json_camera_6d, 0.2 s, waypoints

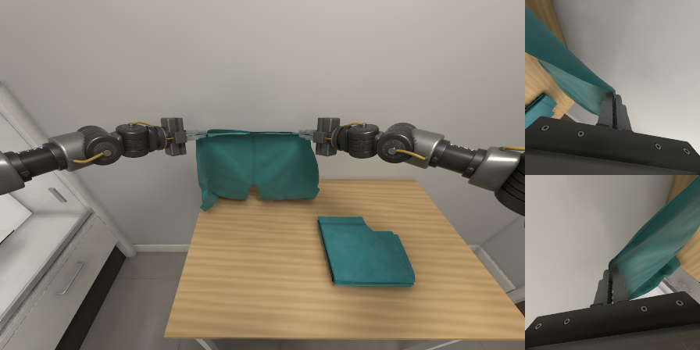R 140 -140 700, -60 -24 76, 0 95 31, 4. L -207 -139 700, 67 -23 71, 0 -95 -31, 4. Base. Head 0 42. Camera 779, 0 -74 -67
{"right": {"position": [0.140, -0.140, 0.700], "rotation": [0.802, -0.184, 0.568, 0.002, 0.952, 0.306], "gripper": 0.004}, "left": {"position": [-0.207, -0.139, 0.700], "rotation": [-0.743, -0.205, 0.637, 0.000, -0.952, -0.306], "gripper": 0.004}, "base": [0.000, 0.000, 0.000], "head": [0.001, 0.733]}

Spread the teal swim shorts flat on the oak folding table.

{"right": {"position": [0.141, -0.100, 0.695], "rotation": [0.800, -0.154, 0.580, -0.006, 0.965, 0.264], "gripper": 0.006}, "left": {"position": [-0.208, -0.100, 0.694], "rotation": [-0.743, -0.177, 0.646, 0.000, -0.964, -0.264], "gripper": 0.005}, "base": [0.000, 0.000, 0.000], "head": [-0.002, 0.735]}
